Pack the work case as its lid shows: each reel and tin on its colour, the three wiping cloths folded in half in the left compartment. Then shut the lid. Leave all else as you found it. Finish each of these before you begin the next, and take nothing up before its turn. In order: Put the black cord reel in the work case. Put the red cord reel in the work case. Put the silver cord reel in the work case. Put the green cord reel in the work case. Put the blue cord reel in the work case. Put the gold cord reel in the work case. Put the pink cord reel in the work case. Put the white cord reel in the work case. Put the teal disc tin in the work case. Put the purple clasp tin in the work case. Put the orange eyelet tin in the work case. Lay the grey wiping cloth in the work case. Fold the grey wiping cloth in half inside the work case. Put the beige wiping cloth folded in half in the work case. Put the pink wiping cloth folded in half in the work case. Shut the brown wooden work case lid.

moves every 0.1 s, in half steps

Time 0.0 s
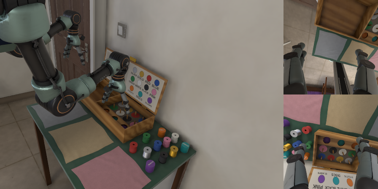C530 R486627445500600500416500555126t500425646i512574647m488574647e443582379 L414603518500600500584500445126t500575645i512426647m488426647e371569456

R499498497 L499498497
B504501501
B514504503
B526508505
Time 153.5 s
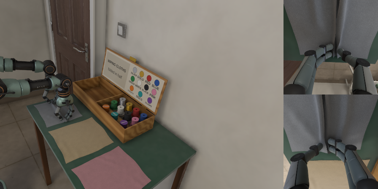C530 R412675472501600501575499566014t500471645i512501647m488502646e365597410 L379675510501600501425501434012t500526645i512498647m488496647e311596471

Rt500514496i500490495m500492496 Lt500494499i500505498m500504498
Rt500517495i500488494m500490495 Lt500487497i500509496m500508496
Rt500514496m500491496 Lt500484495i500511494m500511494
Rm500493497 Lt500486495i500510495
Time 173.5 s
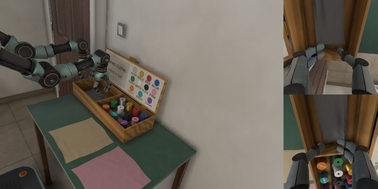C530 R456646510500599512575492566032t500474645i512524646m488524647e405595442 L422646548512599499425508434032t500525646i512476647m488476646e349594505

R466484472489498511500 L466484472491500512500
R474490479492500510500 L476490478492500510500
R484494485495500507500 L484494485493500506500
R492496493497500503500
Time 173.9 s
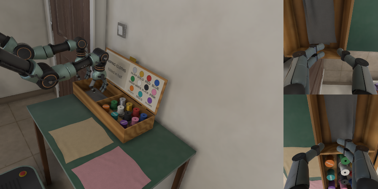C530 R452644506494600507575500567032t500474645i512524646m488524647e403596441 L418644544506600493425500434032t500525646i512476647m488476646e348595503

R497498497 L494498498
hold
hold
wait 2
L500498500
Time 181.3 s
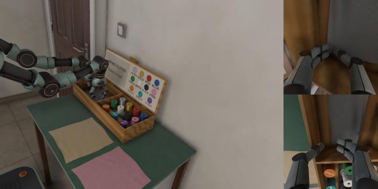C530 R452656506494600506575500566032t500474645i512524646m488524647e403607442 L437669561532591527432542440009t500515646i512489647m488488646e350604504

L488474491491500507500t500498499
L485476490490500509500
L480476484488500510500
L477476481488500510500
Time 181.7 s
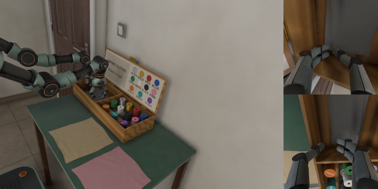C530 R452656506494600506575500566032t500474645i512524646m488524647e403607442 L434664558525595519429532437007t500513646i512489647m488488646e351603505

L474478478487502512500
L474478478485502511500
L474476478486500510500
L472478479488500510500
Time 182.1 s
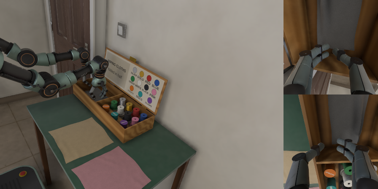C530 R452656506494600506575500566032t500474645i512524646m488524647e403607442 L428660554518598509427520435007t500513646i512489647m488488646e351603505

L472478477487500512500
L474480478487500512500
L481482482490500509500
L485488488493500506500
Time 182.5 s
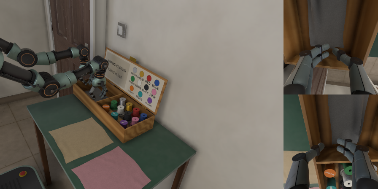C530 R452656506494600506575500566032t500474645i512524646m488524647e403607442 L424656549511599501426509434007t500513646i512489647m488488646e351603505

L490492492494500504500
hold
L498496499500500500500
hold
hold
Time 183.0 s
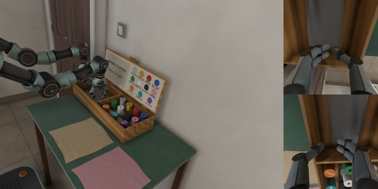C530 R452656506494600506575500566032t500474645i512524646m488524647e403607442 L423656549509600499426507434007t500513646i512489647m488488646e351603505

hold
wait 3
L499496504503502503500t500503500i500496500m500497500
L501492509507504505500t500512500i500488500m500488500
L504490512508506507500t500519500i500481500m500481500
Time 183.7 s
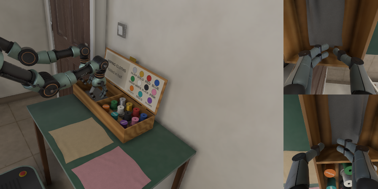C530 R451656506494600506575500566032t500474645i512524646m488524647e403607442 L423655550507600502424507435014t500516646i512485647m488485646e352601506

L504490512507508509500
L505488515509508510500
L504488517510506508500
L505488515510506508500i500498500
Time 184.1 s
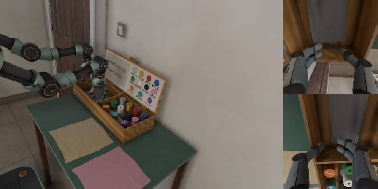C530 R452656506494600506575500566032t500474645i512524646m488524647e403607442 L425653554501600508421505439045t500532646i512470647m488469646e356594508

L503488514509506510500
L502490511508506507500
L501492509507504505500
hold
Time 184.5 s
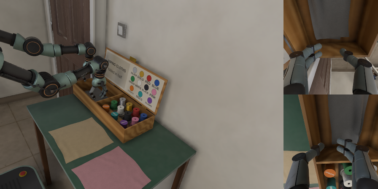C530 R452656506494600506575500566032t500474645i512524646m488524647e403607442 L426652557495599513418504443046t500532646i512469647m488469646e359587510

hold
L495496496500502500500
hold
L496498499500500500500
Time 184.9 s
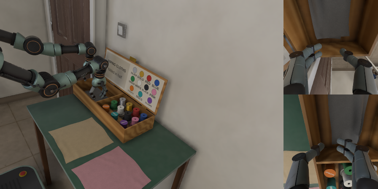C530 R451656506494600506575500566032t500474645i512524646m488524647e403607442 L426652557495599514417504444046t500532646i512469647m488469646e359586510

L496498499
hold
hold
hold
